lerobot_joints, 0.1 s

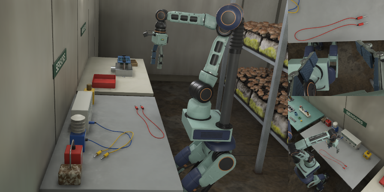R joints -17 -23 -37 107 -12 89 -31, 269 -169 344, 5 1 -100, 23 -97 1, 99. Torso joints 266. Base. Camera 508 1724 802, -9 -94 -33, -100 7 6
{"j1.pos": -17.2, "j2.pos": -22.9, "j3.pos": -37.3, "j4.pos": 107.2, "j5.pos": -12.5, "j6.pos": 88.7, "j7.pos": -31.4, "grip.pos": 72, "t1.pos": 265.9, "forward.pos": 0.0, "left.pos": 0.0, "turn_left.pos": 0.0}

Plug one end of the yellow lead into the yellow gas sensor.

{"j1.pos": -19.4, "j2.pos": -22.4, "j3.pos": -33.6, "j4.pos": 111.7, "j5.pos": -10.0, "j6.pos": 83.6, "j7.pos": -29.5, "grip.pos": 64, "t1.pos": 265.9, "forward.pos": 0.0, "left.pos": 0.0, "turn_left.pos": 0.0}
